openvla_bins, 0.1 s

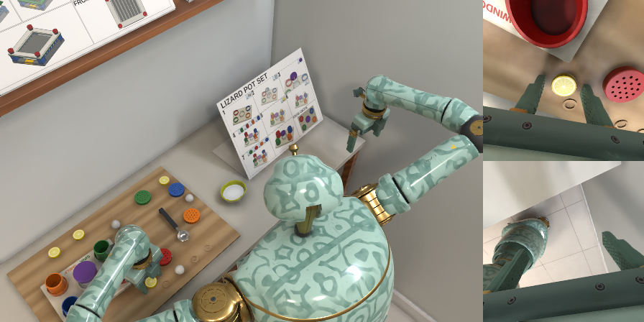R 390 -66 1380, 0 65 76, 81 -44 38, 110. L -261 346 1244, 7 68 73, 52 -65 55, 54. Base. Camera 1199, 0 -64 -77

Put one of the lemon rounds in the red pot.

128 128 128 128 128 128 255 128 128 128 128 128 128 124 128 128 128
